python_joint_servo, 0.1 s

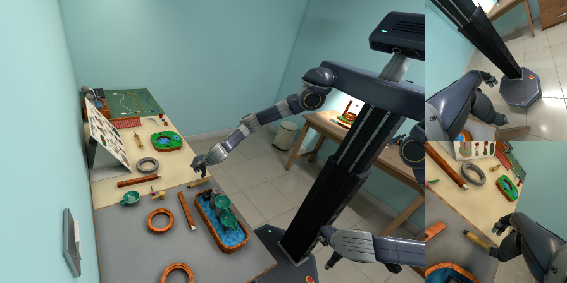R joints 46 47 -82 69 13 -98 106, 492 -361 85, -10 -1 -99, 10 -100 0, 32, tips 15 24 124, 23 70 125, 6 70 125, -10 40 67, -22 39 60. L joints 66 57 -101 97 91 -100 -111, 294 213 151, -2 0 -100, 85 52 -1, 80, tips 15 1 124, 24 -94 126, 7 -94 126, -10 -40 66, -21 -39 59. Torso joints 690. Base. Camera 904 294 789, -48 -69 -55, -86 49 14
right.servo_j([0.803, 0.819, -1.427, 1.209, 0.234, -1.713, 1.845])
right.gripper.move(0.032)
right.move_thumb(0.015, 0.024, 0.124)
right.move_index(0.023, 0.070, 0.125)
right.move_middle(0.006, 0.070, 0.125)
right.move_ring(-0.010, 0.040, 0.067)
right.move_little(-0.022, 0.039, 0.060)
left.servo_j([1.146, 1.000, -1.756, 1.697, 1.586, -1.741, -1.929])
left.gripper.move(0.080)
left.move_thumb(0.015, 0.001, 0.124)
left.move_index(0.024, -0.094, 0.126)
left.move_middle(0.007, -0.094, 0.126)
left.move_ring(-0.010, -0.040, 0.066)
left.move_little(-0.021, -0.039, 0.059)
torso.move(0.690)
base.move(0.000, 0.000, 0.000)

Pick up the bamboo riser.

right.servo_j([0.786, 0.810, -1.446, 1.152, 0.238, -1.669, 1.872])
right.move_thumb(0.015, 0.023, 0.124)
right.move_index(0.023, 0.070, 0.126)
right.move_middle(0.006, 0.070, 0.126)
right.move_little(-0.021, 0.039, 0.059)
left.move_index(0.024, -0.093, 0.126)
